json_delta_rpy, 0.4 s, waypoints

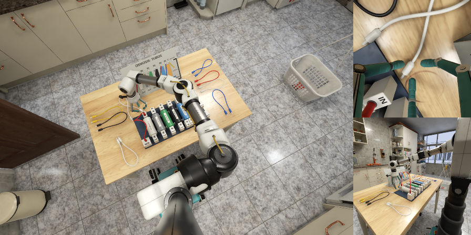R 612 -1 26, -7 -4 -100, 55 -83 0, 37, tips 0 -24 199, 23 13 200, -21 12 199. Base. Camera 47 -29 1122, 32 -16 -93, -44 -90 0

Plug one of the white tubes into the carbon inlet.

{"arm": {"position": {"x": -3.4, "y": -2.4, "z": 10.1}, "rotation": {"roll": 1.2, "pitch": -2.1, "yaw": -1.5}, "thumb": {"thumb_x": 0.0, "thumb_y": 0.1, "thumb_z": 0.0}, "index": {"index_x": -1.1, "index_y": 0.1, "index_z": 0.0}, "middle": {"middle_x": 0.2, "middle_y": 0.1, "middle_z": -0.1}}, "base": {"forward": 0.0, "left": 0.1, "turn_left": 0.0}}
